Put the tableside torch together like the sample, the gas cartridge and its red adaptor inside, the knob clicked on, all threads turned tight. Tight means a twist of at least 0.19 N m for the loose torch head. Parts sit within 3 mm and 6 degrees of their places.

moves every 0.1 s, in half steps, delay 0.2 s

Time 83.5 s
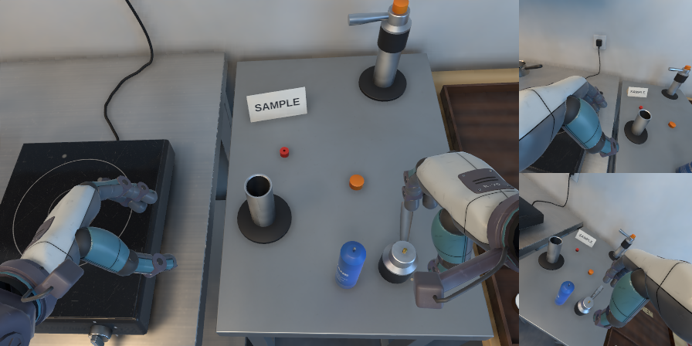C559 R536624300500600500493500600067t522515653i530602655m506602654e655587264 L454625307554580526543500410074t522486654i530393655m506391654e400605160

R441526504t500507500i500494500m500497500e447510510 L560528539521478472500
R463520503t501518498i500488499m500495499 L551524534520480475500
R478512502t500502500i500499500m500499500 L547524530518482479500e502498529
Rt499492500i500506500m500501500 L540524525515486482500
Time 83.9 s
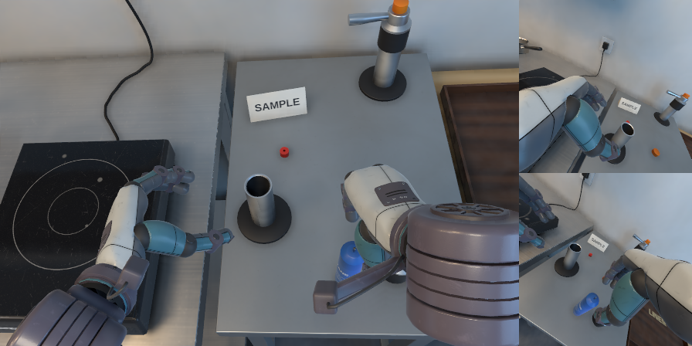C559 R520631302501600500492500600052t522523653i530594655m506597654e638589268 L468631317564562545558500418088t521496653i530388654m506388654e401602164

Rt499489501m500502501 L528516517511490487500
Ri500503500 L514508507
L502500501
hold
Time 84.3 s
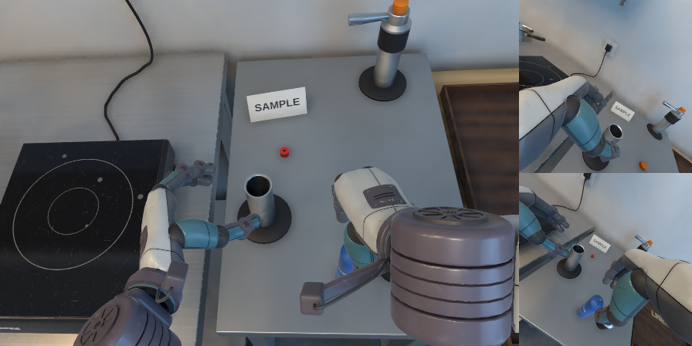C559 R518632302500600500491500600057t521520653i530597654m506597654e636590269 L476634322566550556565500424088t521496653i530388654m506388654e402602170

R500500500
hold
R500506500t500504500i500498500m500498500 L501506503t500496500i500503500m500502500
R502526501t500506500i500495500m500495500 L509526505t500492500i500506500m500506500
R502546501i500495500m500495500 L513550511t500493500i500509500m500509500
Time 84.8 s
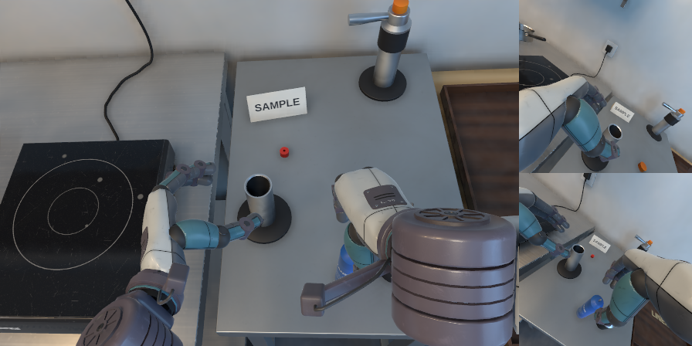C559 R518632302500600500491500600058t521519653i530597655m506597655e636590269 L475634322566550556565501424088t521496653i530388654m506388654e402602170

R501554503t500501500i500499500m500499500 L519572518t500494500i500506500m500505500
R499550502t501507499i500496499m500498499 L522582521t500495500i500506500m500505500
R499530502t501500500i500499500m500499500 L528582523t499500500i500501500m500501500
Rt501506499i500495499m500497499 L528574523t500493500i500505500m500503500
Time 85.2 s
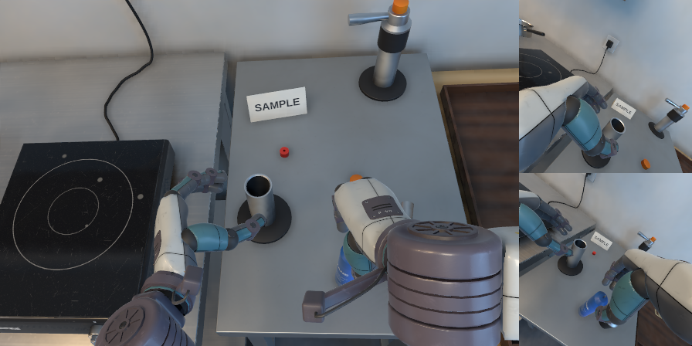C559 R518639302500600500492500600048t521524653i530593655m506592655e636595270 L478643324566550556565500424073t522489653i530396654m506396655e403602175

Rt500498500i500500501m500499500 L528558523t500499500i500501500
L523544519t500497500i500502500
L515524512t500501500i500499500m500501500e504512523
Re503494499 L505510504e500512506
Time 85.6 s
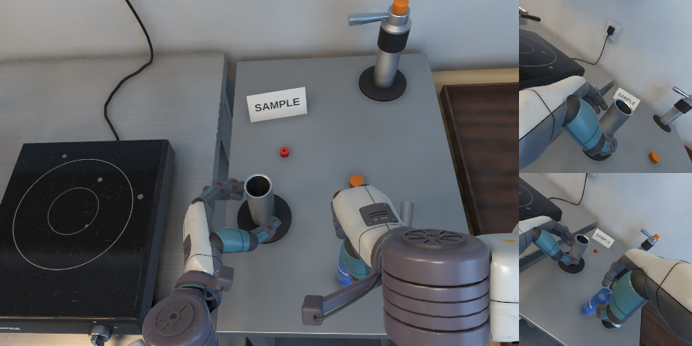C559 R518643302500600500491500600041t522528653i530589654m506590654e636597270 L484659329566550556565500424064t521484653i530401654m506399655e405603185

Le497506497
hold
hold
hold
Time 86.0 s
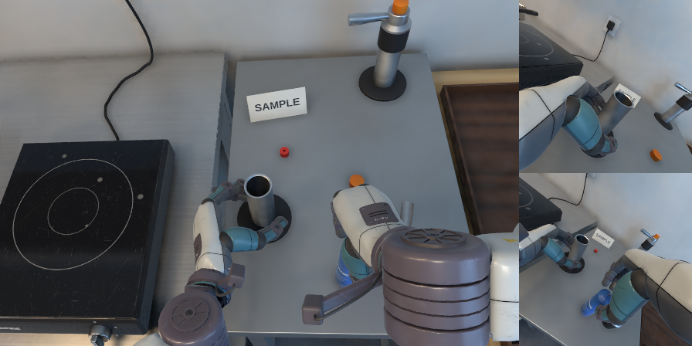C559 R518643302500600500491500600045t522525653i530591655m506591654e637596270 L486662330566550556565500424065t521484653i530400654m506399655e405605189

hold
hold
L497498501
hold
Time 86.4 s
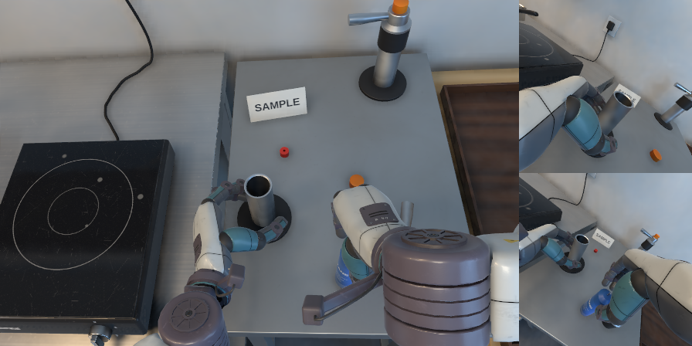C559 R518643302500600500491500600045t522525653i530591655m506591654e637596270 L486662330566550556565500424065t521485653i530400654m506399655e405605188

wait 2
Rt500502500i500495499m500497500 Lt500496500i500504500m500504500
Rt500504500i500493499m500496500 Lt500495500i500505500m500505500
Ri500494500m500496501 Lt500495500i500505500m500505500
Rt500503500i500496500m500496500 Lt500496500i500505500m500505500
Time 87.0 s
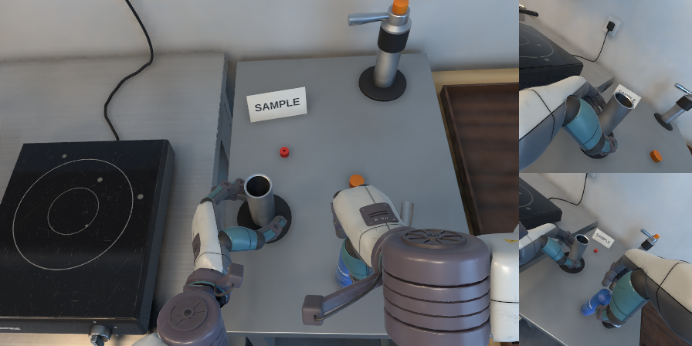C559 R518643302500600500491500600044t522526653i530589655m506590654e637596270 L486662330566550556565500424063t521484653i530401654m506400655e405605188

Rt500503500i500496500m500495500 Lt500496500i500505500m500505500
Rt500503500i500495500m500495500 Li500505500m500505500
Rt500499500i500499500m500495500 Lt500496500i500505500m500505500
Ri500501500m500495500 Lt500496500i500504500m500505500
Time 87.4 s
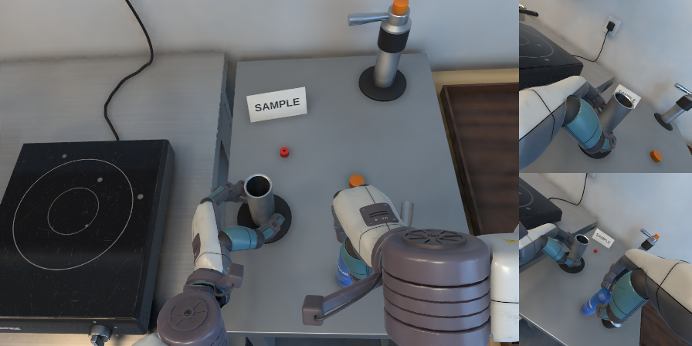C559 R518643302500600500491500600034t522529653i530583654m506584654e637596270 L486662330566550556565500424051t522478653i530408654m506407655e405605188

Rm500495500 Lt500496500i500504500m500505500
Rm500495500 Lt500496500i500505500m500501500
Rt500506499i500497499m500499499 Lt500496499i500503499m500502499
Rt501514498i500492498m500498498 Lt501484497i500509498m500506498
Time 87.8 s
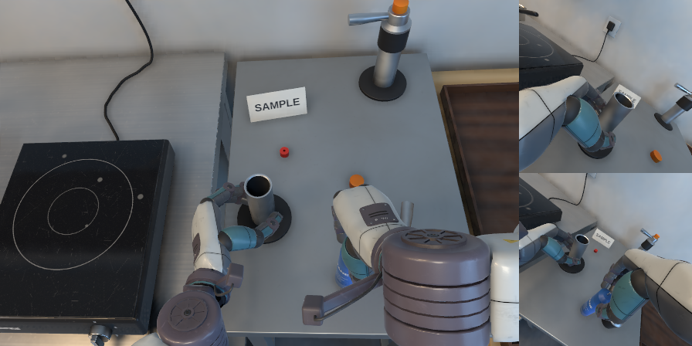C559 R518643302500600500491500600032t522528653i530582655m506578655e637596270 L485662330566550556565500424042t522474653i530413655m506412655e405605188

Rt501516497i500491498m500497498 Lt502473494i500516496m500510497
Ri500491498m500495498 Lt502471492i500518495m500511497
R497488501t501516496i500489497m500494498 Lt502470492i500520495m501512497
R497466503t501519495i500487496m500493497 Lm501512496
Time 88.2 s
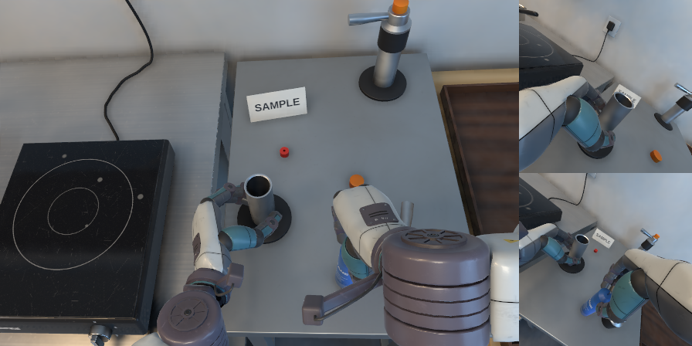C559 R518643302500600500491500600028t522531653i530581654m506578654e637596270 L486662330566550556565500424038t522472653i530414654m506413654e405605189

R484442513t501521495i499486496
R466426528t501519495i499487496e464466493
R451422541t502522494i499485495m501493497e443462492
R442424547t503525493i500484495m501492497e431460490
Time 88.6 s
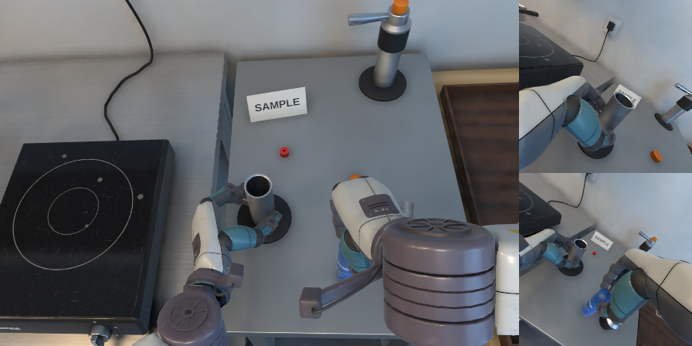C559 R517637303500600500492500600027t521532653i530580654m505577654e635594270 L486662330566550556565500424037t522472653i530415655m506414654e405605188

R439426550t503528492i500482494m501491497e429468489
R440428553i499482494e424470487
R439432554e423456478
R438434554e420444468
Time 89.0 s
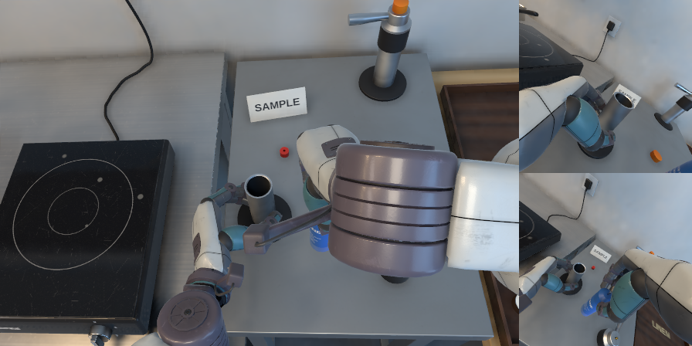C559 R506621313500600499491501600026t521532653i531580654m506577654e622586268 L486662330566550556565500424037t522472653i530415655m506414654e405605189

R433440554e412458467
R430456557e402482470
R441486551 L500500500
R465518532
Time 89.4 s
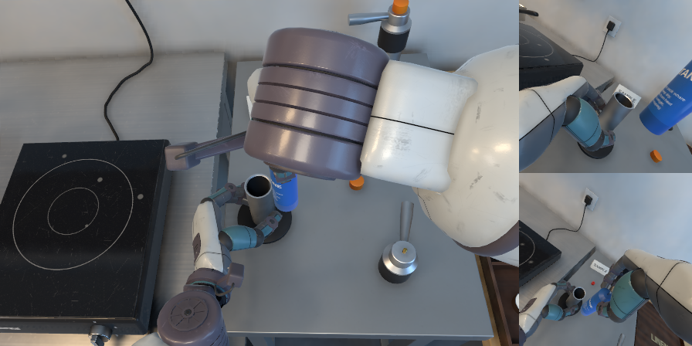C559 R493608324500600499491501600026t521532653i530580654m506577654e604577263 L486662330566550556565500424037t522472653i530415655m506414654e405605189

R488530515
R500520504
hold
hold
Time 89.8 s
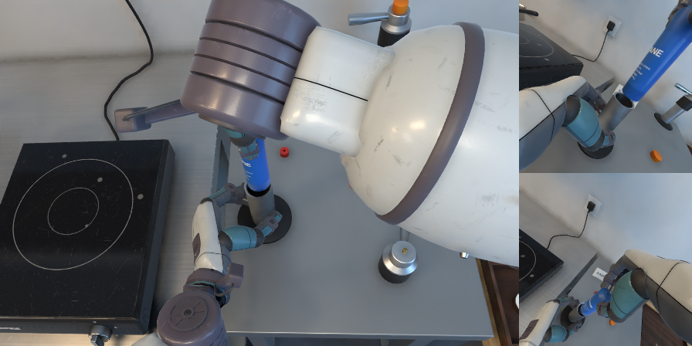C559 R485609331500600499491501600026t521532653i530580654m506577654e592579261 L486662330566550556565500424037t522472653i531415655m506414654e405605189

hold
hold
hold
L501500498
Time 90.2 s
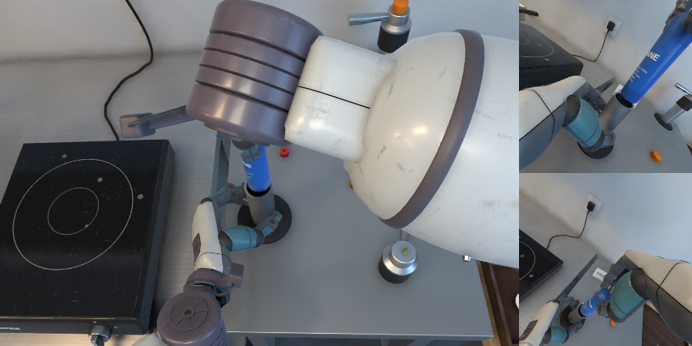C559 R485610331500600500491500600026t521532653i530580654m506577654e592579261 L486662330566550556565500424037t522472653i531415655m506414654e405605189

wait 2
R499506497
R498514495502500501500
R497522497
R499526497
R498542499 Lt503470491m500511497
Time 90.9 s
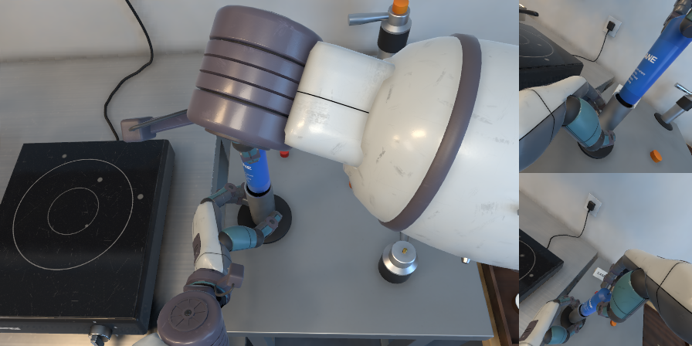C559 R485611331500600501492499600026t521532653i530580654m506577654e593580261 L486662330566550556565500424037t522472653i531415655m506414654e405605188

R500556500e510524512
R500568500e512526513
R502570501e514530514
R500572500e512532513
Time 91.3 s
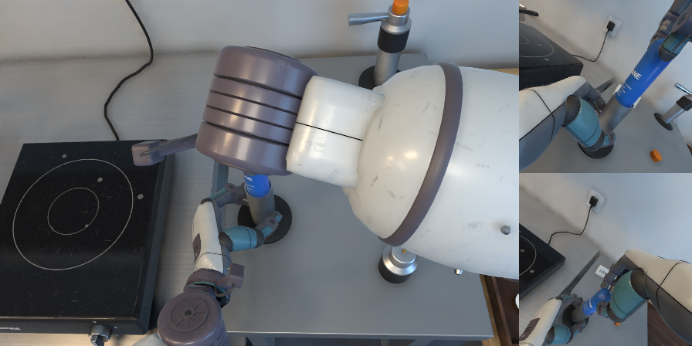C559 R484619331500600501491499600026t521532653i530580654m506577654e595584263 L486662330566550556565500424037t522472653i531415655m506414655e405605188

R500568500
R500554500
R500540500
R500522500
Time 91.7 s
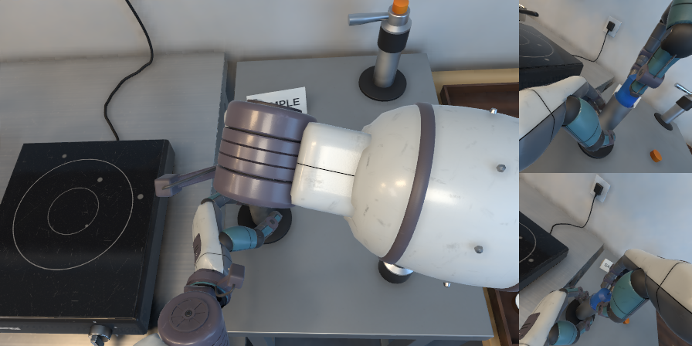C559 R485634331500600501491499600026t521532653i530580654m506577654e597590266 L486662330566550556565500424037t522471653i531415655m506414655e405605188

hold
hold
R500502500500498500500t502514496i500491497m500496498
Rt500499500i500499500m500499500
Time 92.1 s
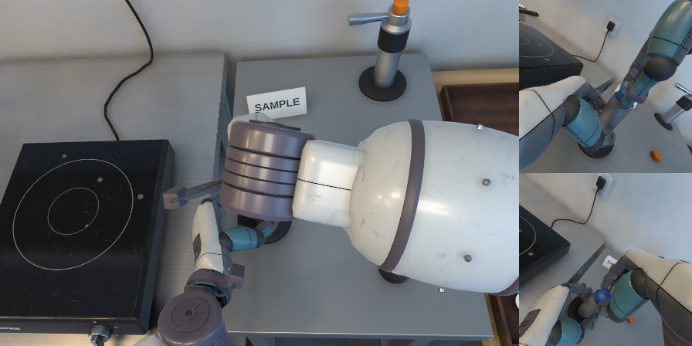C559 R485639331500600501491499600026t521532653i530580654m506577654e597593267 L486662330566550556565500424037t522471653i531415655m506413655e405605188

Ri500501500m500501500
R500500500
Rt500501500i500501500m500502500
R500496500t500500499i500501500m500502500
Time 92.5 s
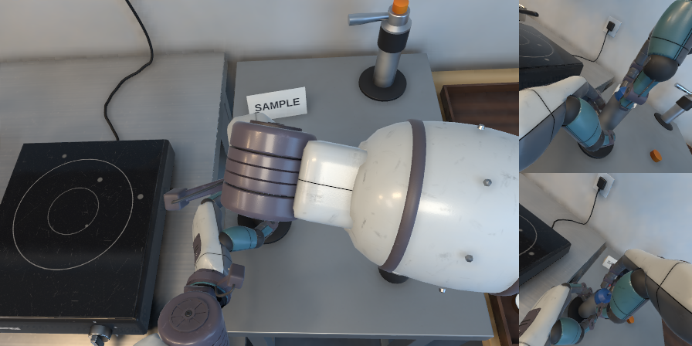C559 R485639331500600501491499600030t521529653i530581654m506577654e598593267 L486662330566550556565500424037t522471653i531415655m506413655e405605188

R500474500t500497500i500504500m500505501
R501446503t500497500i500504500e493472491
R505420517t500498500m500504500e488460485
R509418533t500501500m500504500e482464485
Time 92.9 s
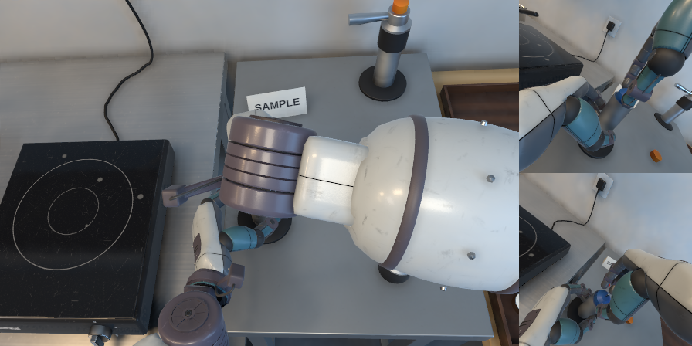C559 R485636331500600501491499600035t521528653i530584654m506581654e598593267 L486662330566550556565500424037t522471653i531415655m506414655e405605188

R515470557t500502500e487496495
R521536572t500502500m500502500e493530508
R522580579498502499500m500501500e495554513
R521590576e491558514 Li499520494m501512496
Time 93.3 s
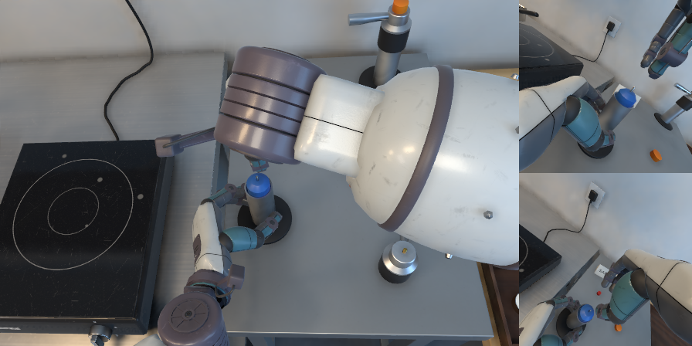C559 R487626339500600501491499600038t521528653i530586654m505586655e595587264 L486662330566550556565500424037t522471653i531414655m506413655e405605188

R517594568e491558512
R516598561e492556510
R514602554e495558509
R512602547e493562508
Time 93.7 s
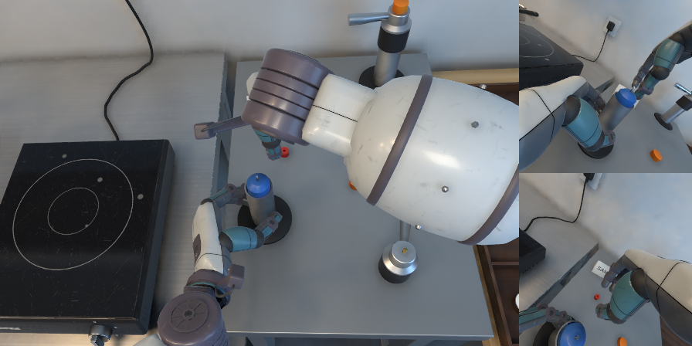C559 R491644354500600499491501600037t521529653i530586654m505586654e592598267 L486662330566550556565500424037t522472653i530415655m507414655e405605188

R510588531e497552508
R505566517e500534504
R500536504
R500514500
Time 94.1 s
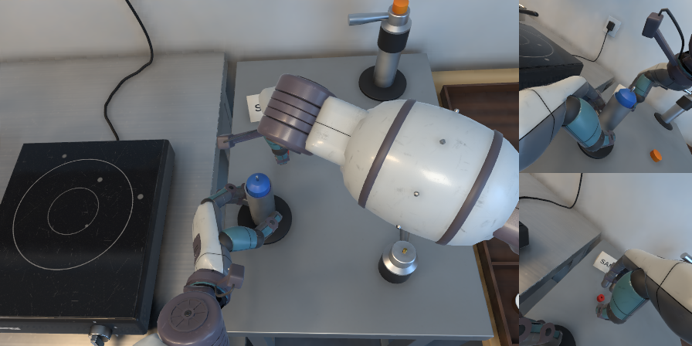C559 R493662362500600499491501600037t521529653i530586654m505586654e590610268 L486662330566550556565500424037t522472653i530415655m507414655e405605188

hold
hold
Rt500501500i500499500m500498500
R501504503t500504500i500496500m500496500
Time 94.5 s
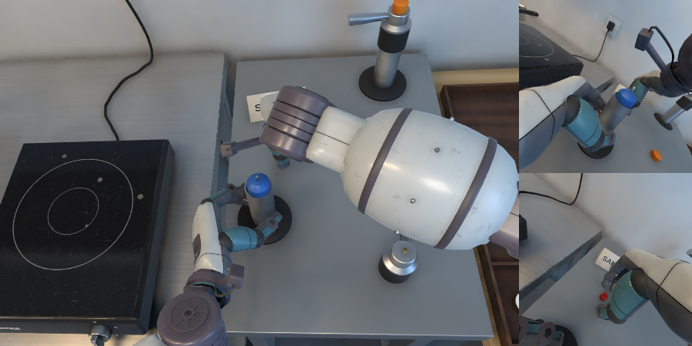C559 R493665362500600500491500600037t521529653i530586654m505586654e591612269 L486662330566550556565500424037t522472653i530415655m507414655e405605188

R502508505
R504510506t500503500i500499500m500499500
R504510506t501510498i500494499m500497499
R504510506t500501500i500500501m501500500
R504512506t500503500i500498500m500498500
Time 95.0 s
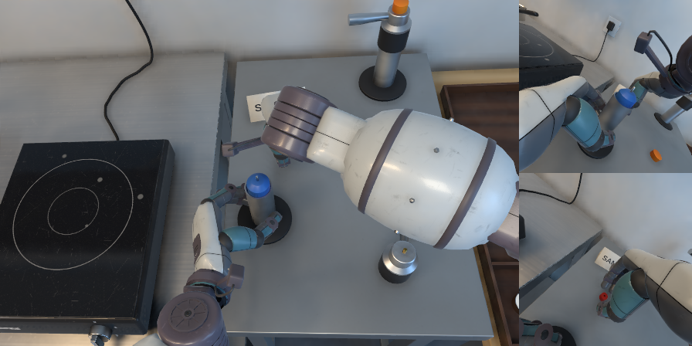C559 R494667363500600500491500600030t522532653i530583654m506583654e591613269 L486662330566550556565500424037t522472653i530415655m507414655e405605188

R504510506t499496501i500502500m500501500
R504510506m500501500
R502510505i500502500
R502510505
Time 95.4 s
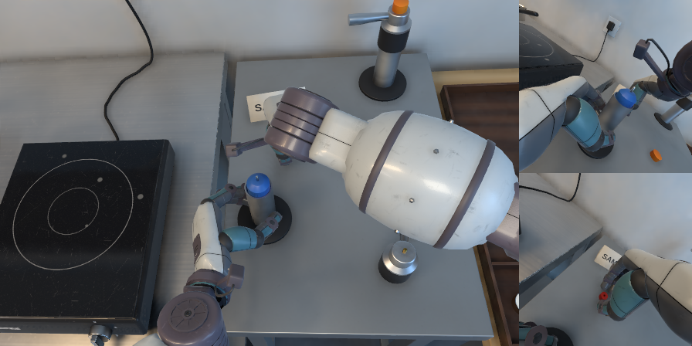C559 R495669364500600500491500600025t522536653i530581654m506581654e591614269 L486662330566550556565500424037t522472653i530415655m507414655e405605188

R504510506
R500500500
hold
Lt504470492i499520494
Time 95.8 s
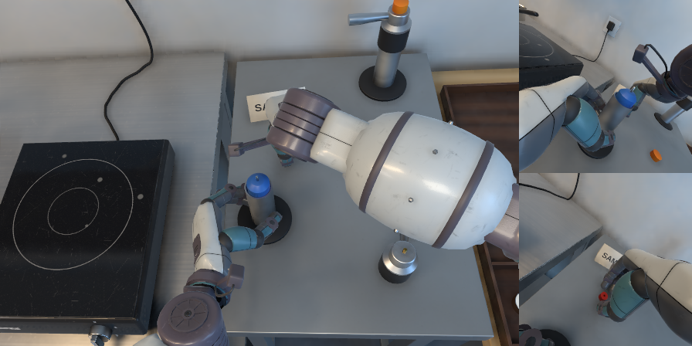C559 R495670365500600500491500600029t522533653i530582654m506583654e591615269 L486662330566550556565500424037t522472653i530415655m507414655e405605188

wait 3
Rt500501500m500499500
Rt500505500i500496500m500496500
hold
Rt500504500i500496500m500495500
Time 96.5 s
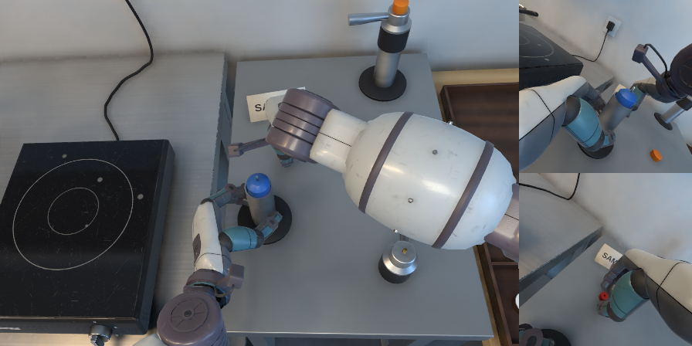C559 R495670365500600500491500600028t522534653i530582654m506582654e591615269 L486662330566550556565500424037t522472653i530415655m507414655e405605188

Rt500504500i500496500m500495500
Ri500496500m500495500
Rt500504500i500496500m500495500
Rt500504500i500496500m500495500
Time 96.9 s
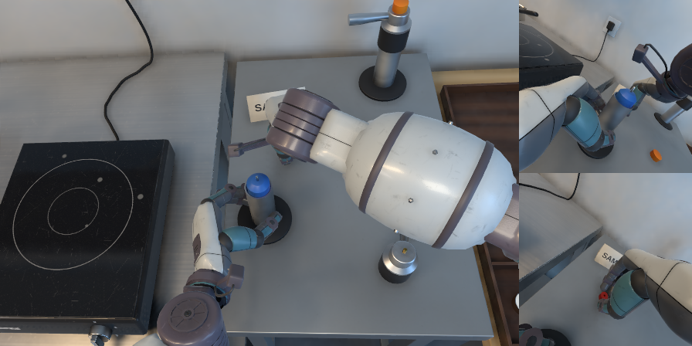C559 R495670365500600500491500600017t522539653i530577654m506576654e591615269 L486662330566550556565500424037t522472653i530415655m507414655e405605188

Rt500504500i500496500m500495500
Rt500499500i500501500m500495500
Rm500495500
Rt500503499i500497499m500501500
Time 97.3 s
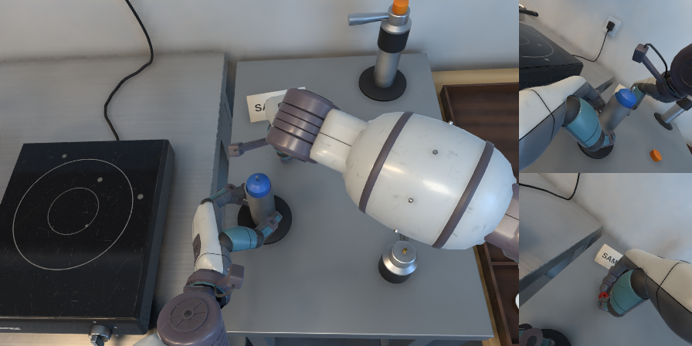C559 R495670365500600500491500600010t522541654i530574655m506569654e591615269 L486662330566550556565500424037t522472653i530415655m507414655e405605188

Rt500507499i500494499m500500499
hold
R500498500
R501480498
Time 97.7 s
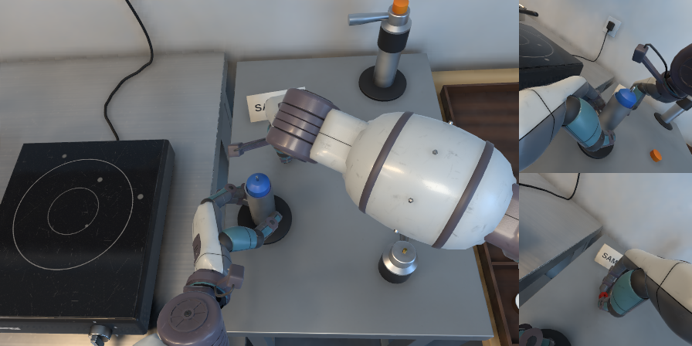C559 R495670365500600500491500600009t521542653i530574655m506568654e591615269 L486662330566550556565500424037t522472653i530415655m507414655e405605188

R498456493
R493432478
R487418459t501506498
R485412448t501507498i499494498e514440497
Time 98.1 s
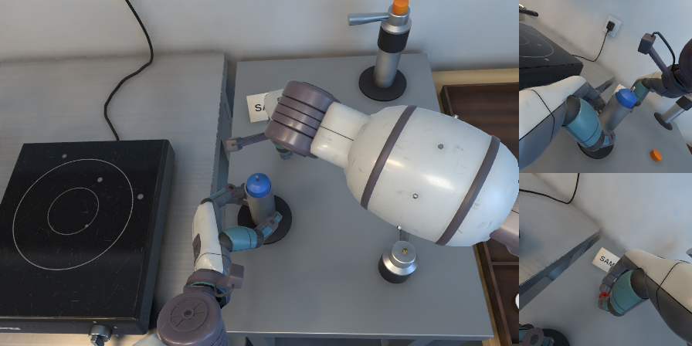C559 R495664364500600500491500600008t521542654i530574655m506568654e591613269 L486662330566550556565500424037t522472653i530415655m507414655e405605188

R483414443t502508498
R480416437t502509498i499493498
R480416437t502509497m500498499
R480416437i500492497e505450487
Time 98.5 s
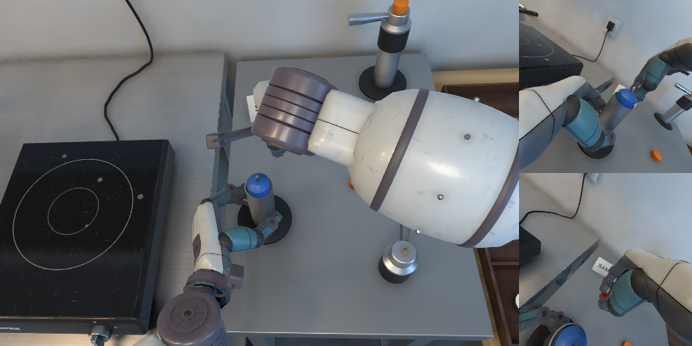C559 R492647353500600501491499600008t521543653i530574655m506568654e594602268 L486662330566550556565500424037t522472653i530415655m507414655e405605188

R481420435e501448485
R479428428e499448485
R478442426
R484482445
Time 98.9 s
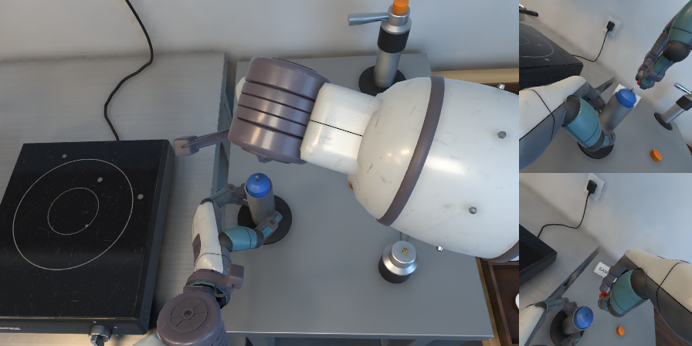C559 R488632342500600501491499600007t522543653i530573655m506567654e596592266 L486662330566550556565500424037t522472653i530415655m507414655e405605188

R491520473
R496530492
R498516499
hold
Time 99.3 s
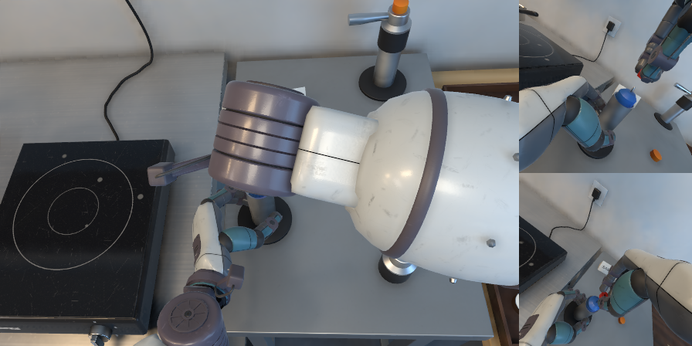C559 R485628330500600501491499600007t522543653i530573655m506567654e596588265 L486662330566550556565500424037t522472653i530415655m507414655e405605188

hold
hold
R500504500
R501508498
R503510497
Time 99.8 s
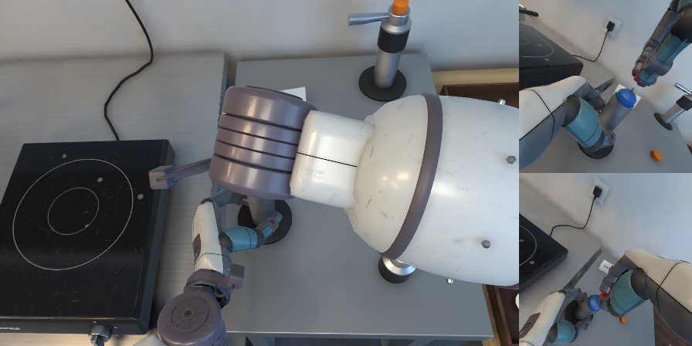C559 R485628330500600500491500600007t522543653i530573655m506567654e596589265 L486662330566550556565500424037t522472653i530415655m507414655e405605188

R503510497
R501512498
R498512499
R500512500
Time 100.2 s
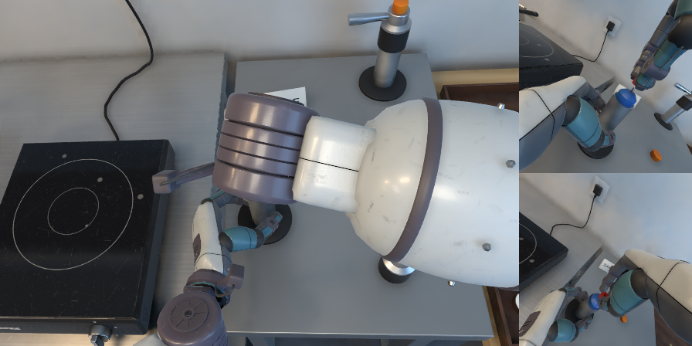C559 R485630330500600500491500600007t522543653i530573655m506567654e597589266 L486662330566550556565500424037t522472653i530415655m507414655e405605188

R500512500
R500512500
R500512500
hold
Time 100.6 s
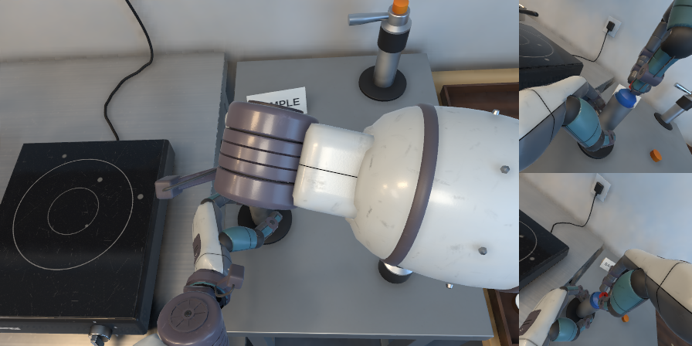C559 R485633330500600500491500600007t522543653i530573655m506567654e597591266 L486662330566550556565500424037t522472653i530415655m507414655e405605188

hold
Rm500500501
hold
Rt501508498i500494498m500499500
Rt500503499i500498499m500500499
R500502500500498500500t500499500i499500500
Ri500501500m500501500
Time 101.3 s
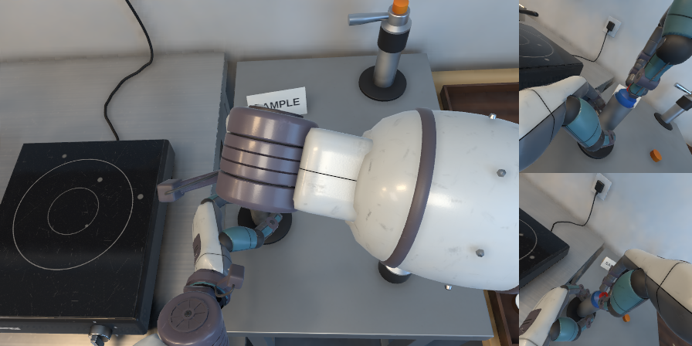C559 R485634330500600500491500600007t522543653i530573654m506567654e597592266 L486662330566550556565500424037t522472653i530415655m507414655e405605188

R499502502500500500500t500499500m500501500
Rt500499500i500501500m500502500
R500500500t500497500i500502500m500504500
Rt500493500i500507500m500509500
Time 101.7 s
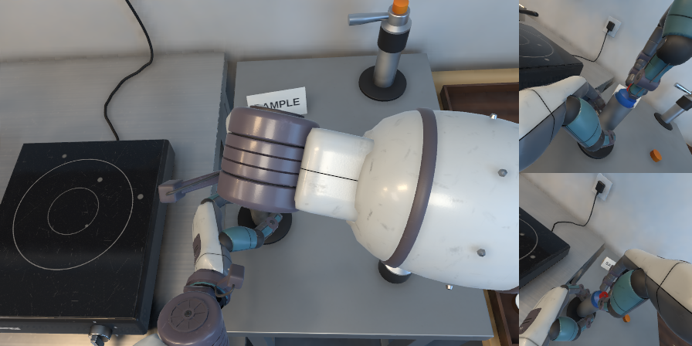C559 R485634330500600500490500600010t521541653i530575655m506568654e598592267 L486662330566550556565500424037t522472653i530415655m507414655e405605188

R500496500t500491500i500509500m500513501
R504478500500498500500t500490500i500510500m500514501e508486496
R513458494500494500500t500489500i500510500m500513500e518474496
R544460480500478500500t500489500i500511500m500512500e567478508
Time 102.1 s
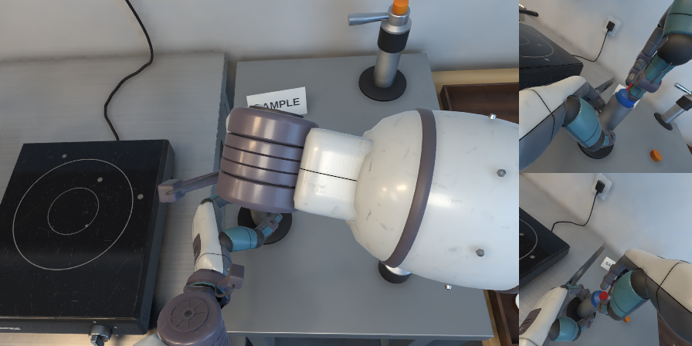C559 R485634330500600500491500600021t521536653i530580655m506575654e597592267 L486662330566550556565500424037t522472653i530415655m507414655e405605188

R574482466500458500500t500489500i500511500m500511500e622502522
R597506461499448502500t500489500i500511500m500511500e653520524
R601524458497446501500t500489500i500511500m500511500e653536518
R598536455496446500500t500489500i500511500m500511500e645550511
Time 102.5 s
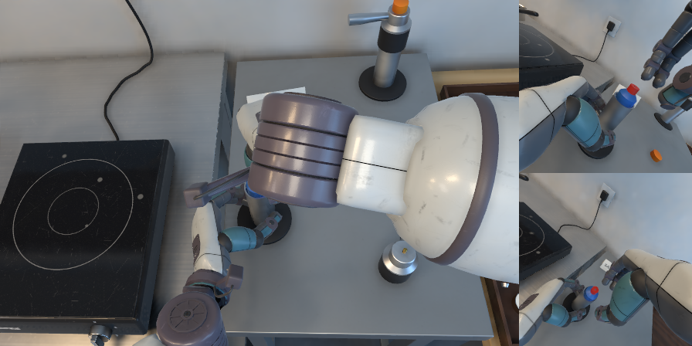C559 R493628326501600501476499597053t521521653i530595655m506594654e610588268 L485662330566550556565500424037t523472653i530415655m507414655e405605188

R595540456496446499500i500506500e635554503
R595542456496448499500t500497500e627558496
R595542456496448500500e621562489
R594544458496448500500e613562484
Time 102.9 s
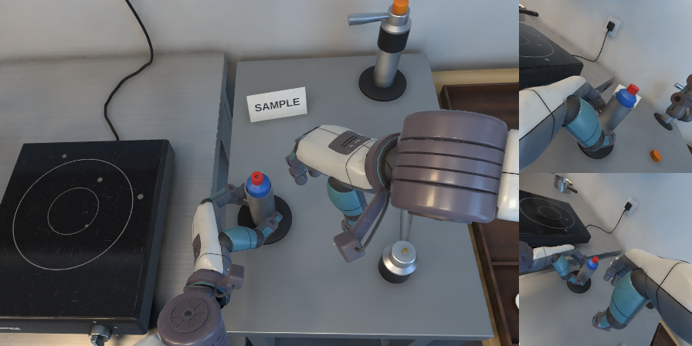C559 R513634317500600501441499581079t521508653i530608655m506607654e640597270 L486662330566550556565500424037t523472653i530415655m507414655e405605188

R592542459498448499500e604560479
R574536466498458499500e582550479
R554530475496470500500e555538484
R528518487496484499500
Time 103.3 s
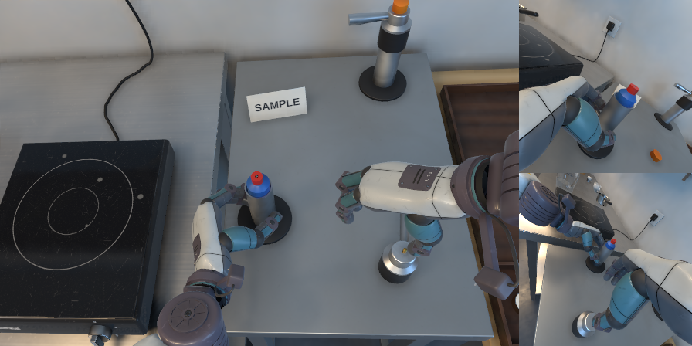C559 R532642308500600502416499555080t521508653i530608655m506608654e664608267 L486662330566550556565500424037t522472653i530415655m507414655e405605188

hold
R501502498498498499500
hold
hold
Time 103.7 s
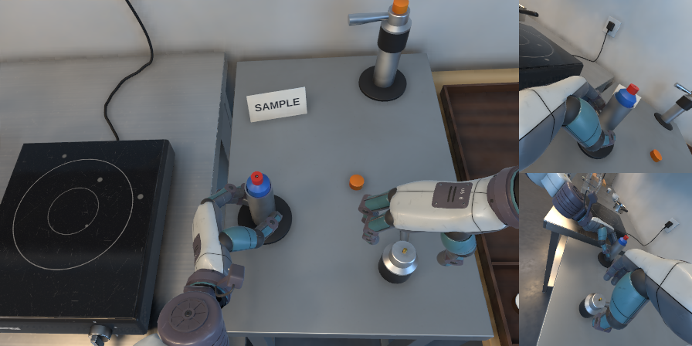C559 R539646305500600501409499542080t521508653i530608655m506608654e671613264 L486662330566550556565500424037t522472653i530415655m507414655e405605188

R499520502t501502500i500499500m500499500
R497544503t501506500i500496500m500495500
R497568503t500506500i500495500
R499574502t500505500i500495500m500495500
